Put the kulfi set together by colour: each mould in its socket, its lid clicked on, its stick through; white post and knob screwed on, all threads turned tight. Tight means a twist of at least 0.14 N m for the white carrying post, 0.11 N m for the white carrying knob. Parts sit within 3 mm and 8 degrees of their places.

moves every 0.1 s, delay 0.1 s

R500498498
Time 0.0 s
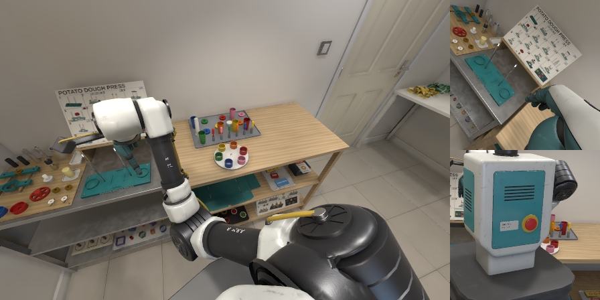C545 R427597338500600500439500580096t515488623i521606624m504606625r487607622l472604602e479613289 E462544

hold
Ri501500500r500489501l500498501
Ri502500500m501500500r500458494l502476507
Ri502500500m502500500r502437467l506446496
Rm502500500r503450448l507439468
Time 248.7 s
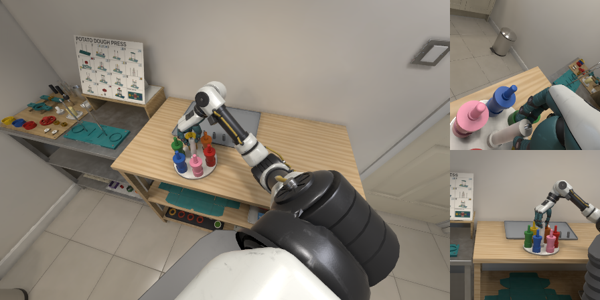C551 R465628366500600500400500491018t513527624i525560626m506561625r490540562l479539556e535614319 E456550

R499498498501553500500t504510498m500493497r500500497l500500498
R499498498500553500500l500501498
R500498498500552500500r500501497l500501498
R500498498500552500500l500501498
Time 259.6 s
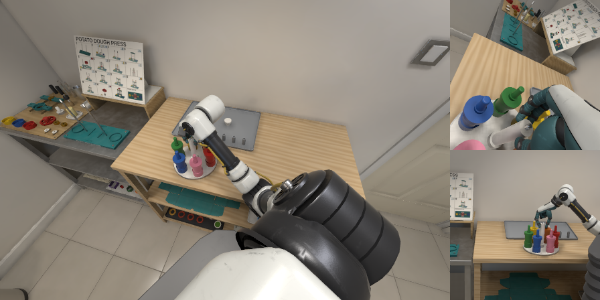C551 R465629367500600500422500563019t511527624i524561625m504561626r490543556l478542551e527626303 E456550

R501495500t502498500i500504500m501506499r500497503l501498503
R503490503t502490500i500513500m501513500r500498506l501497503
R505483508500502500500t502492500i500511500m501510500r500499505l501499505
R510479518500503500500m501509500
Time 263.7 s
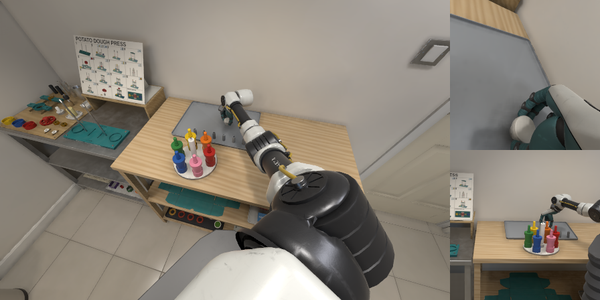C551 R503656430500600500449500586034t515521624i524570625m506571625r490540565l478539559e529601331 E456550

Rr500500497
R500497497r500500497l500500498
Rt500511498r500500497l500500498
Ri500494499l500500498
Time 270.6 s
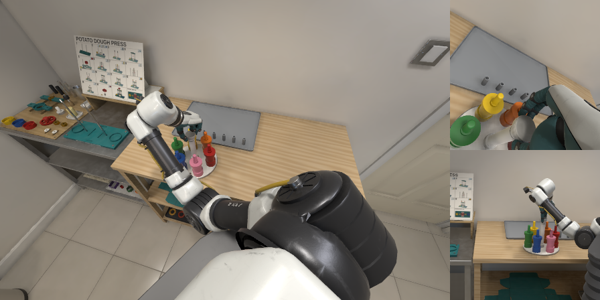C551 R465619367500600500555500584034t514522624i523570625m507572625r490543556l478542551e485619292 E456550

R500499498500468500500t500495500i500504500m500504500
R500499498500449500500t501495500i500505500m500505500r500498502l500499502
R501498498500442500500i500505500r500497504
R501498499500444500500r500498507l501498506
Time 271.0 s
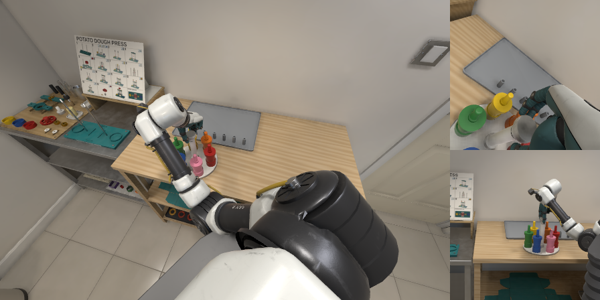C550 R465620367500600500518500598044t514517624i523575625m507577625r490542557l478541552e490622291 E456550

R500498500500446500500l500499503
R499498499500448501500r500500504l501498503
R500497498500450501500r500500502l501499503
R500498498500452501500r500500502
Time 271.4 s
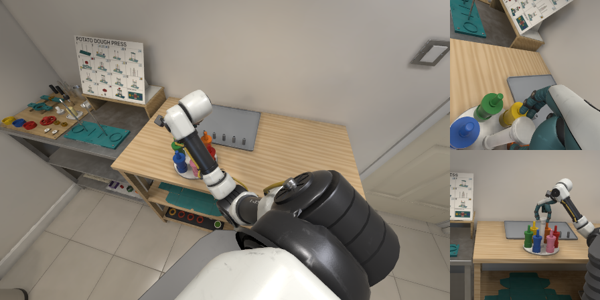C550 R465620367501600500455500590046t515516624i523577625m506578626r490540563l478540556e508626298 E456550

R500498498500452501500r500500502
R500498498499451501500l500500501
R500498498499449500500l500500501
R500497499499446500500
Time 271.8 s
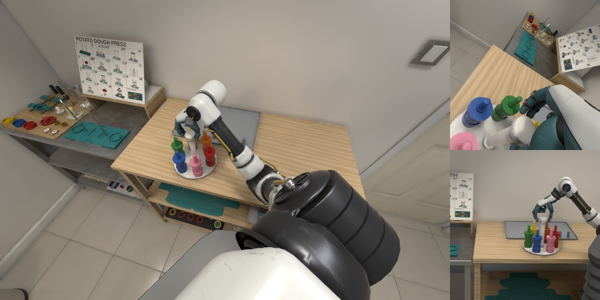C551 R465620366501600501406500535047t515516624i523577625m506578626r490540566l479539559e530620312 E456550

R499498500499443501500t500505500i500496500m500495499
R500497500499442501500
R499497500499452501500i500496500m500495500
R499497499499471501500t500499500i500496500m500496500
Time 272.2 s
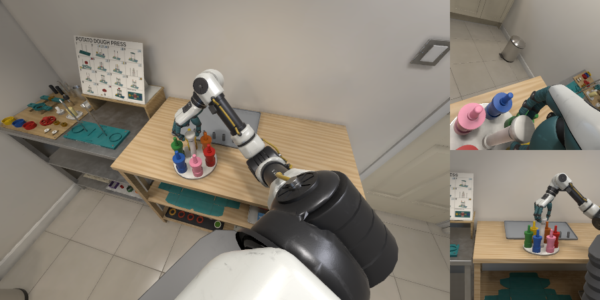C551 R465620366500600500408500461040t515519624i523574625m506573625r490540566l479539559e531610323 E456550

Ri500496500m500496500
R501498499500497500500t500499500i500496500m500495500
R501498499i500496500m500496500
Ri500499500m500496500
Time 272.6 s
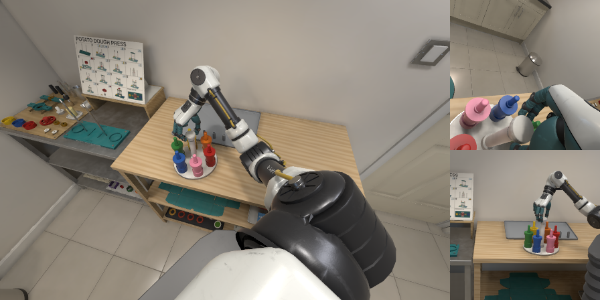C551 R465620367499600500416499446037t515517624i523570625m506569625r490540566l479539559e525607326 E456550

Rt500505500m500499500
R500498499500504500500t501509499i500498499m500498499r500500498l500500498
R501499499500523500500t501511498i500496499m500497498r500500497l501500497
R500499498500543499500t500507499i500497499
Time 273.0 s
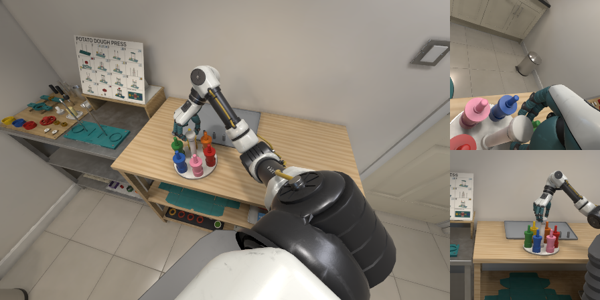C551 R465620367499600500415499447035t515519624i524570625m507568625r490540566l479539559e525607326 E456550

R500498498500555500500t500508499i499495500m500495499r500500497l501501497
R500498498500558500500t501508499i499494499r500500497
R499498498501556500500t503510499m499494499l500500498
R499499498501553500500t503511499i499494499m499493498r500500497l500500498
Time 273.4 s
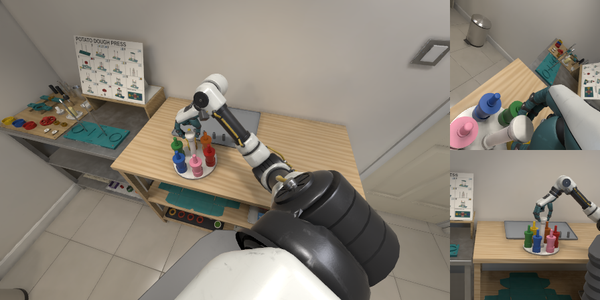C551 R465620367500600500400500509034t514520624i524569625m507568625r490540562l479540555e535614319 E456550

R499498497501550500500t503511498i499494499l500500498
R499498497500549500500t503512498r500501497l500501498
R499499497500548500500l500501498
R499499497500548499500
